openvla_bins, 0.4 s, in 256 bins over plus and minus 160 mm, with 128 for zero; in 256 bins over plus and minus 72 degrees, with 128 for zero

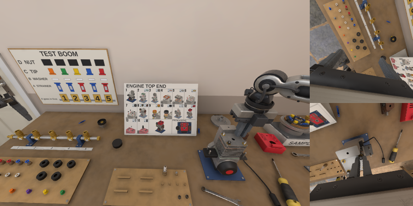R 326 115 448, 0 83 56, 100 5 -7, 9. L -415 70 311, -15 66 74, 63 -51 58, 110. Base. Camera 542, 0 -83 -55

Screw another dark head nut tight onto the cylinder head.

126 128 128 128 161 150 56 128 128 128 128 128 128 255 128 128 128
